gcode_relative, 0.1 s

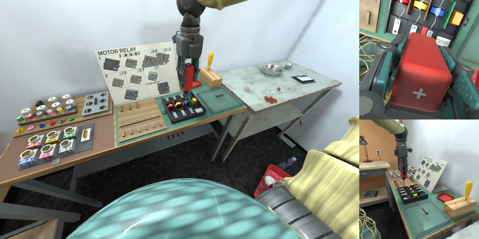R 579 -153 230, 0 1 -100, 18 -98 -1, 42. Camera 128 -18 482, 66 -15 -74, -22 -98 0

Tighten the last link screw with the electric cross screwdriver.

G91 G1 X1.2 Y-7.4 Z-2.4 A0.1 B0.0 C-0.3 S31.8
